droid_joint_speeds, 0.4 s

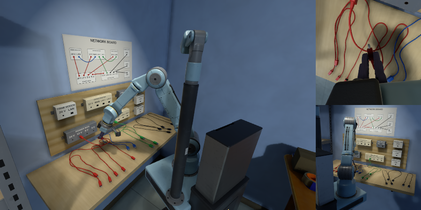R joints -46 25 2 113 3 19 -18, 414 401 978, 25 35 -90, 80 -59 -1, 10. Torso joints 505. Base. Camera -395 556 1496, 76 -54 -36, -56 -83 6

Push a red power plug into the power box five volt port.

[-0.80, 0.29, -1.05, -0.35, 0.06, 0.25, 0.98, 1.00, 0.002, 0.000, 0.000, 0.000]
